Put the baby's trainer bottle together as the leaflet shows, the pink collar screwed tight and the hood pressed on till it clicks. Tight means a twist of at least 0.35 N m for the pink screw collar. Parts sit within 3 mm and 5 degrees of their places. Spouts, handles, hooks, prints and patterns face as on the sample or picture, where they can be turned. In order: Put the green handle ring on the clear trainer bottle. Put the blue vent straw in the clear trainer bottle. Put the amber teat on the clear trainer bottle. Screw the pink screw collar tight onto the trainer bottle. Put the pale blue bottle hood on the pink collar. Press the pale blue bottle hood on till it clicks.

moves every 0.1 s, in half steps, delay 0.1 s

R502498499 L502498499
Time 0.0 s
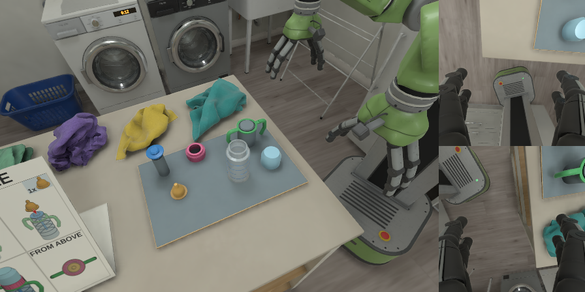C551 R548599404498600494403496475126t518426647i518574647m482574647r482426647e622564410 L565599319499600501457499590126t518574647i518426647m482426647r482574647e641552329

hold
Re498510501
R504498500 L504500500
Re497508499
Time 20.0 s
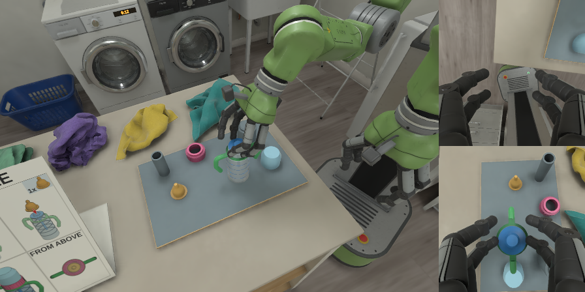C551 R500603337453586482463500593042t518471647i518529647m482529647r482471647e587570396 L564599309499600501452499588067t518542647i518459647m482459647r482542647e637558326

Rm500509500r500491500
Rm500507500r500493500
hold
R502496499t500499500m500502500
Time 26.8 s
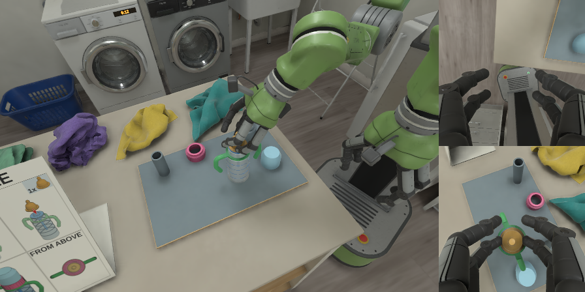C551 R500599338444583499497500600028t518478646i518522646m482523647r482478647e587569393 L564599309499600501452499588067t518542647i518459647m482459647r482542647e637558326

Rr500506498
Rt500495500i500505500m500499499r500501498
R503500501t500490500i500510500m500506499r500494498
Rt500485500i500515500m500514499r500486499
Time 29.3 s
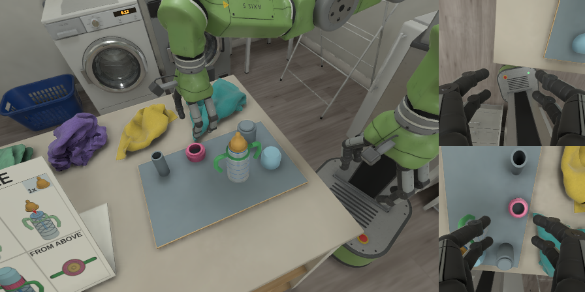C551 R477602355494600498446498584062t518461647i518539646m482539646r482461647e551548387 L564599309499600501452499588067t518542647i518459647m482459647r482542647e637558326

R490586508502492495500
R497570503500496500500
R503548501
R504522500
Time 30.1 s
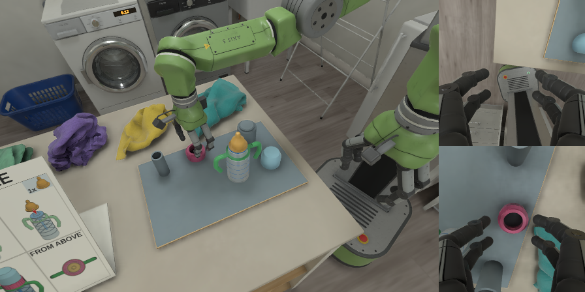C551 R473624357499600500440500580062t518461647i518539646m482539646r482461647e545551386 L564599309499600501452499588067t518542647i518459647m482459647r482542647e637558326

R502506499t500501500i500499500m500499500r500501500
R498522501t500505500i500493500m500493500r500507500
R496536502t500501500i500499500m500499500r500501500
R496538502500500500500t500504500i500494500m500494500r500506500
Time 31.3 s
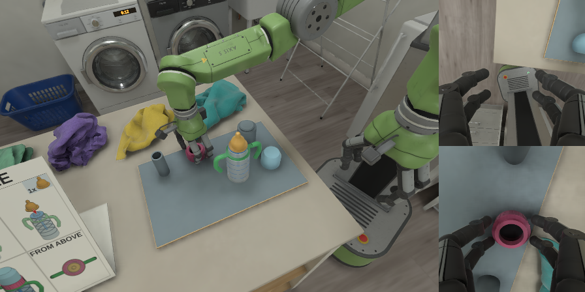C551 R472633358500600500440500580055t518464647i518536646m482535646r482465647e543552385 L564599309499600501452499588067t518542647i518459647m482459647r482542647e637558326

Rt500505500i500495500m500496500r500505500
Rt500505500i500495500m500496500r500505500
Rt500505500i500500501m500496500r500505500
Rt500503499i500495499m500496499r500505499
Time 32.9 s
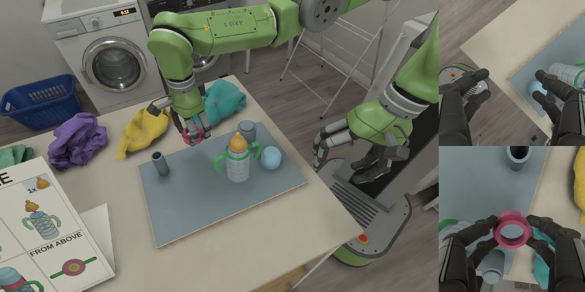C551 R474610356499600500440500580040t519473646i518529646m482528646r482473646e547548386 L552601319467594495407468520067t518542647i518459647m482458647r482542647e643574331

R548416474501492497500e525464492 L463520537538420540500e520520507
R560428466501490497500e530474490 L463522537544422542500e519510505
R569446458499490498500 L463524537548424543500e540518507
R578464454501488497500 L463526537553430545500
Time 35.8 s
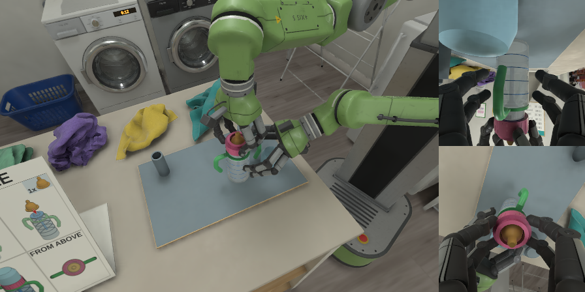C551 R503603338500600500427500568040t519473646i518528646m482528646r482473646e566549383 L509619339413548489513500401067t518542647i518458647m482458647r482542647e640581337

Ri501468488m501469488r501531489
Ri501468488m501469488r501531489
Ri501468487m501469488r501531488
Ri501468487m501469488r501531488 L500498500t500497500i500503500m500503500r500497500
Ri501468487m501469488r501531488 L486500497t500495500i500505500m500505500r500495500
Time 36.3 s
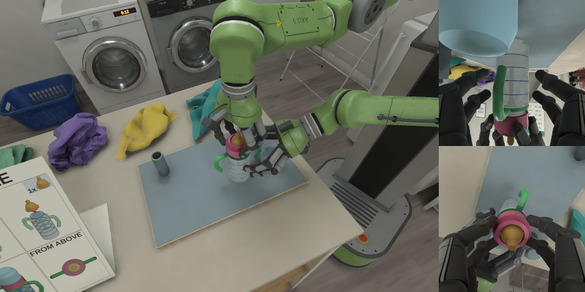C551 R503604338499600500427500568040t519473646i518528646m482528646r482473646e566549383 L509619339413548489513500401067t518542647i518458647m482458647r482542647e640581337

R503500501i501468487m501469488r501531488 L474502496t500495500i500505500m500505500r500495500
Ri501468487m501469488r501531488 L481502497t500495500i500505500m500505500r500495500
Ri501468488m501469488r501531489 Lt500495500i500505500m500505500r500495500
Ri501468488m501469488r502531488 Lt500495500i500505500m500505500r500499500
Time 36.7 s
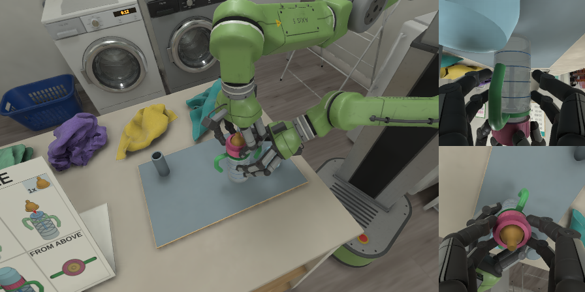C551 R503604338499600500427500568040t519473646i518528646m482528646r482473646e566549383 L505620339413548489513500401057t518536647i518463647m482463647r482537647e636580337

Ri502468488m502469488r502531488 Lt500499500i500505500m500500499
Ri502468488m502469488r502531488 Lt500495499i500506499m500507499r500493499
R502498499500504500500i502468488m502469488r502531489 L502498499t500486496i500519495m500520495r500479495
R502498499500522500500i502468488m502469488r502531489 Lt500477493i500530490m500532490r500467490
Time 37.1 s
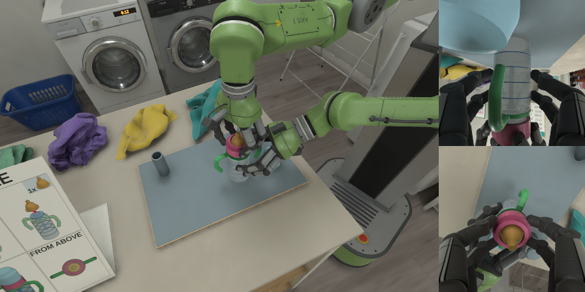C551 R503604338499600500427500568040t519473646i518528646m482528646r482473646e566549383 L505620339413548489513500401051t518534647i518467647m482465646r482536647e636580337

R502498499500546500500i502468488m502469488r502531488 Lt500476493i500533489m500535489r500465489
R502498499500574500500i502469488m502469488r502531488 Li500533489
R502498499500596500500i502468488m502469488r502531488
R503500501500604500500i502468488m502469488r502531488
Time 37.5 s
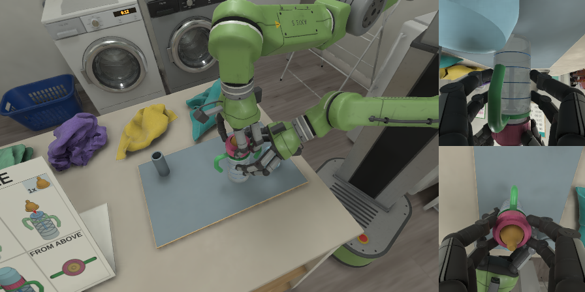C551 R503604338500600500471500596040t519473646i518528646m482528646r482472646e566552382 L505620338413549489513500401048t519532646i518468646m482466646r482534646e636580337

R503500501498606501500i502468488m502469488r502531488
R502498499498608501500i502468488m502469488r502531488
R502498499500608500500i502468488m502469488r502531488
R502500499500608500500i502468488m502469488r502531488
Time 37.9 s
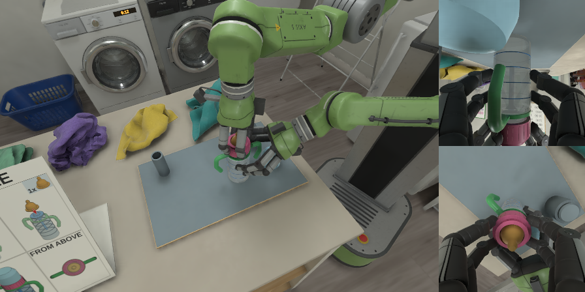C551 R503604338500600500540501592040t519473646i518528646m482528646r482473646e566555382 L505620339413549489513500401047t519532646i518468646m482466646r482534646e636580337

R502500499500608500500i502468488m502469488r502531488
R503498501500606500500i502468488m502469488r502531488
R503498501500606500500i502468488m502469488r502531488
R503500501498608501500i502468488m502469488r502531488
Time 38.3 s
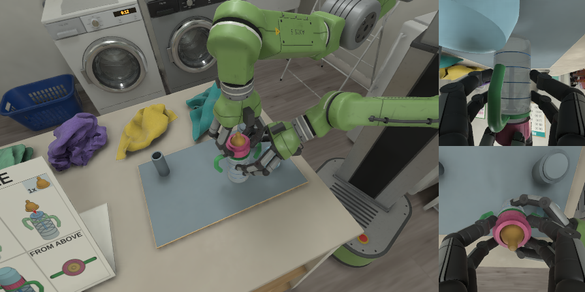C551 R503604338500600500594500534040t519473646i518528646m482528646r482472646e565558382 L505620339413549489513500401047t519532646i518468646m482466646r482534646e636580337

R503500501498608501500i502468488m502469488r502531488
R503498501500606500500i502468488m502469488r502531488
R502500499500606500500i502468488m502469488r502531488
R502500499500608500500i502468488m502469488r502531489 L502498499
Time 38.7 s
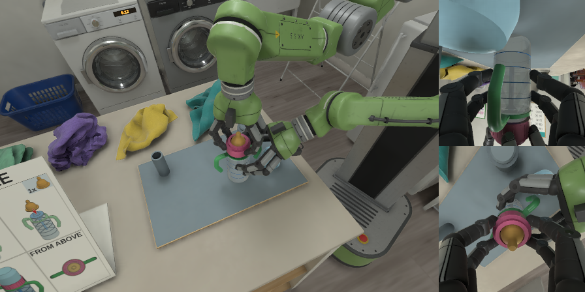C551 R503604338499600500585500447040t519473646i518528646m482528646r482473646e564562381 L505620339413549489513500401047t519531646i518468646m482466646r482534646e636580337

R503498501500608500500i502468488m502469488r502531489
R503500501500606500500i502468488m502469488r502531488
R503500501498606501500i502468488m502469488r502531488
R503498501498608501500i502468488m502469488r502531488
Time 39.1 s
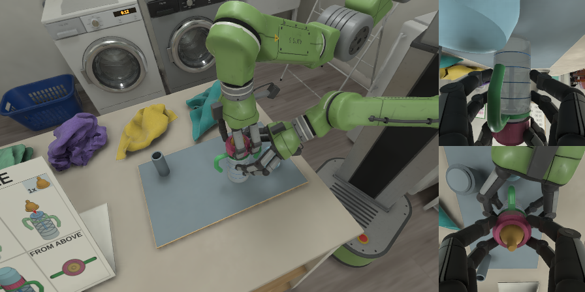C551 R503604338500600500530500405040t519473646i518528646m482528646r482473646e563564381 L505620339413549489513500401047t519532646i518468646m482466646r482534646e636580337

R503500501500608500500i502468488m502469488r502531488
R503500501500606500500i502468488m502469488r502531488
R504500500500606500500i502468488m502469488r502531488
R504500500500608500500i502468488m502469488r502531488e498502496
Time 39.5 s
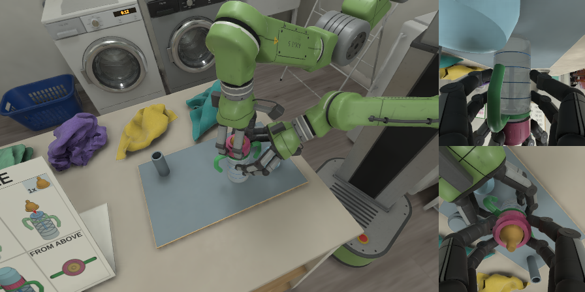C551 R503604338500600500451500413040t519473646i518528646m482528646r482473646e563567381 L505620339413549489513500401047t519531646i518468646m482466646r482534646e636580337

R504500500500604500500i502468488m502469488r502531488
R504500500500590500500i502468488m502469488r502531488e500496500 Le498500501
R504500500500568500500i502468488m502469488r502531488
R504498500500538500500i502468488m502469488r502531488
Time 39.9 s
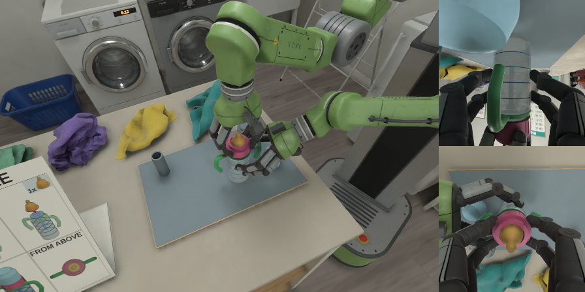C551 R503605338500600500404500471040t519473646i518528646m482528646r482473646e563567381 L505620339413549489513500401047t519532646i518468646m482466646r482534646e636580337

Ri502468488m502469488r502531488
R502500499500502500500i502468488m502469488r502531488
Ri502468488m502469488r502531488
Ri502468488m502469488r502531488
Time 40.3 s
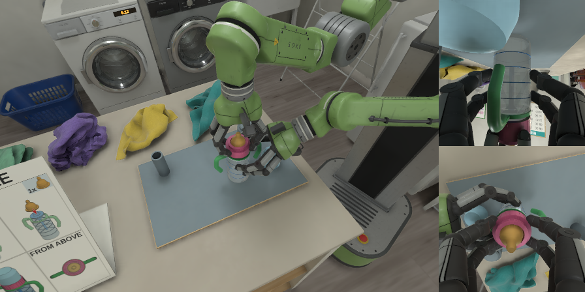C551 R503605338500600500403500477040t519473646i518528646m482528646r482472646e563567380 L505620339413549489513500401047t519532646i518468646m482466646r482534646e636580337

Ri502468488m502469488r502531488
Ri502468488m502469488r503531488
Ri503468488m503469488r503531488
Ri503468488m503469488r503531488 L503496501
Ri503468488m503469488r503531488
R504498500i503468488m503469488r503531488
Ri503468488m503469488r503531488
Ri503468488m503469488r503531488
Rt499511497i501483496m501484496r501516496
R503500501t500501500i500499500m500499500r500501500
Rt500499500i500501500m500501500r500499500
Rt500499500i500501500m500501500r500499500
R504502498t500498500i500501500m500501500r500499500
Rt500498500i500502500m500502500r500498500
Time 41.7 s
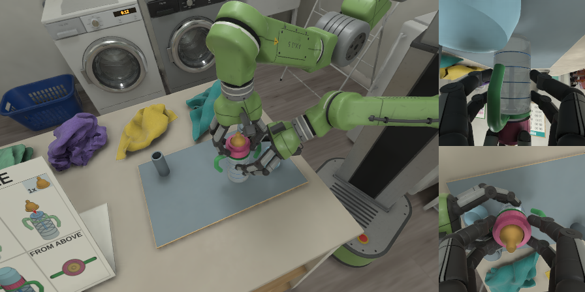C551 R503605338500600500403500477045t519470646i518531646m482530646r482470647e563567380 L505620339413549489513500401047t519532646i518468646m482466646r482534646e636580337

Rt500494500i500506500m500506500r500494500
R503498501i500506500m500506500r500493500
R503494501501488502500i500503500r500495500 L504498500
R503496501501466502500m500502500r500498500
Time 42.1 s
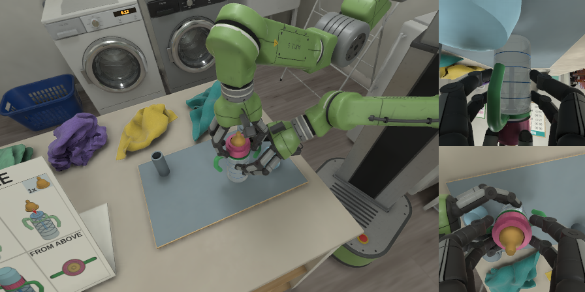C551 R503605338500600500403500476054t519465646i518535646m482534646r482465647e563567380 L505620339413548489513500401047t519532646i518468646m482466646r482534646e636580337

R504496500500438500500t499500500
R504496500500412500500r500501500
R503496501500398500500
R502498499500394500500
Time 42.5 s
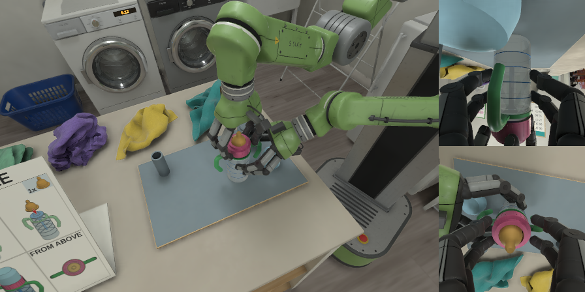C551 R503605338499600500422500437056t518464646i518536646m482536646r482463647e563566381 L505620339413548489513500401047t519532646i518468646m482466646r482534646e636580337

R502498499500392500500
R503498501502392499500e503480501 Le497502499
R503498501503392501500
R504496498501392502500
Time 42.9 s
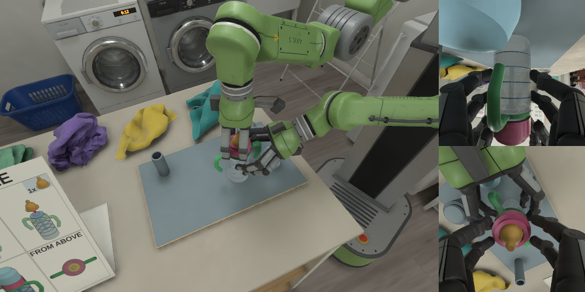C551 R503605338500600500492500400056t518464646i518536646m482536646r482464647e564563381 L505620339413548489513500401047t519531646i518468646m482466646r482534646e636580337

R504496498500392500500
R503498501500392500500
R503498501500392500500
R502498499502392499500
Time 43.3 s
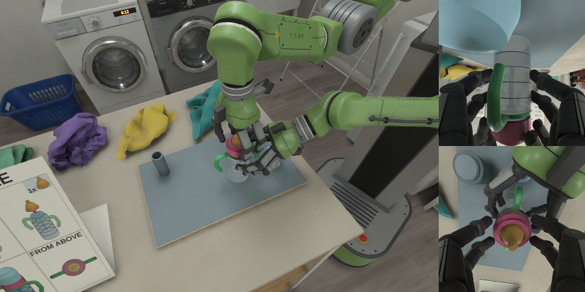C551 R503604338499600500567500426056t518464646i518536646m482536646r482464647e565560382 L505620339413548489513500401047t519532646i518468646m482466646r482534646e636580337

R504498498503392501500
R504498498500392500500
R504498500500392500500
R504498500500390500500
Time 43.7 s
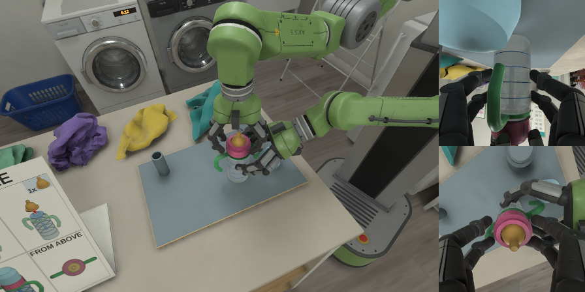C551 R503604338500600500600500508056t518464646i518536646m482536646r482464647e565556382 L505620339413548489513500401047t519532646i518468646m482466646r482534646e636580337

R504496500500392500500
R503496501501392502500
R503498501501392502500e503478501 Le497502499
R504498498500392500500
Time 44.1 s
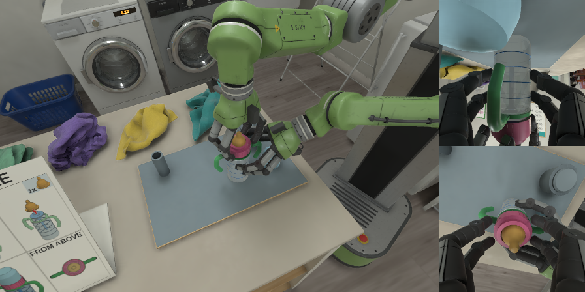C551 R503604338499600500569500572056t518464646i518536646m482536646r482464647e566554382 L505620339413548489513500401047t519532646i518468646m482466646r482534646e636580337

R504498500500392500500
R504498500500392500500 Li501533489m501534489r501466488
R503498501500402500500
R503496501500420500500
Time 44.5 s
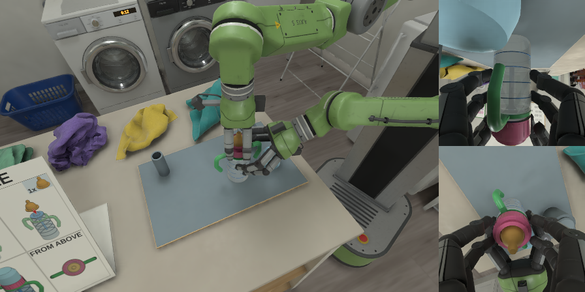C551 R503604338500600500495500600056t518464646i518536646m482536646r482464647e566550383 L505620339413548489513500401047t519531646i518468646m482466646r482534646e636580337

R503498501501446502500
R504498500501476502500
R504498498500494500500
hold
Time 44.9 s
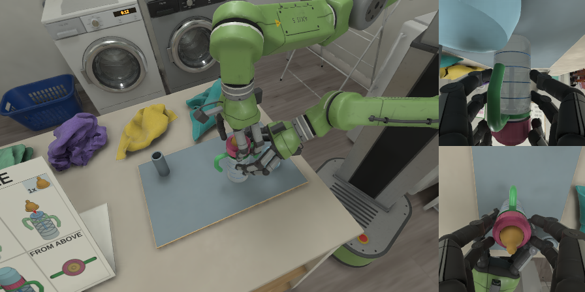C551 R503604338499600500454500589056t518464646i518536646m482536646r482464647e566548383 L505620339413548489513500401047t519531646i518468646m482466646r482534646e636580337

hold
R504498500t500505500i500495500m500495500r500505500
R507498501
Rt500505500i500495500r500505500
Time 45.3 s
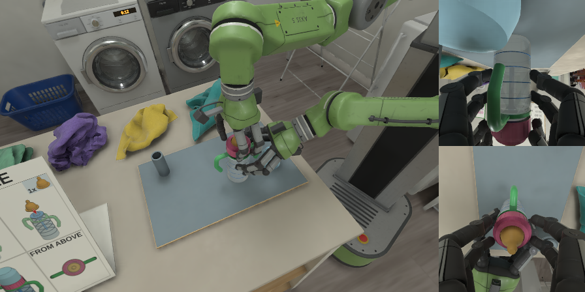C551 R503604338500600500454500589054t518465646i518535646m482535646r482465647e566548383 L505620339413548489513500401047t519531646i518468646m482466646r482534646e636580337

Rt500505500i500495500m500496500r500505500
Rt500505500i500500501m500496500r500505500
Rt500499500i500501500m500500501r500505500
Rt500505499i500492499m500494499r500506499
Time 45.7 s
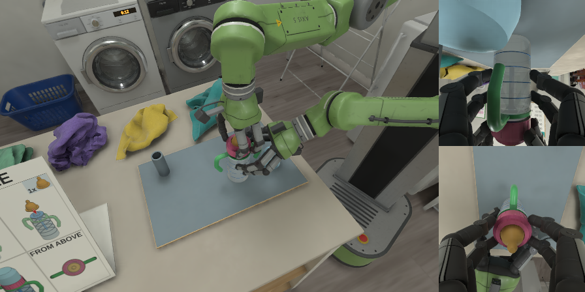C551 R504604338500600500454500589046t518470647i518532647m482531646r482471647e567548383 L505620339413548489513500401047t519531646i518468646m482466646r482534646e636580337

R503500501500504500500t500514496i500478494m500480495r500518495
R503500501500522500500t500523492i500467488m500468488r500530488
R503498501500546500500t500524492i500466487m500467488r500532487
R504498500500574500500t500523492m500469488
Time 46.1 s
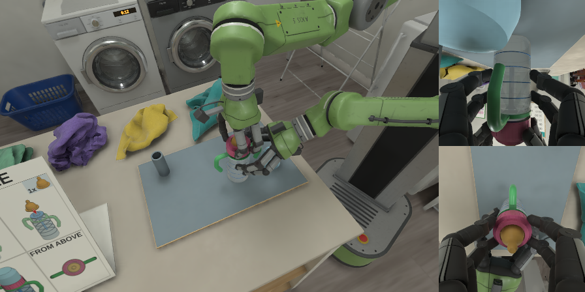C551 R504604338500600500461500592042t518472646i518529646m482529646r482473646e567548383 L505620339413548489513500401047t519531646i518468646m482466646r482534646e636580337

R504498500500596500500
R502498499500604500500
R502498499500606500500
R503498501501606502500
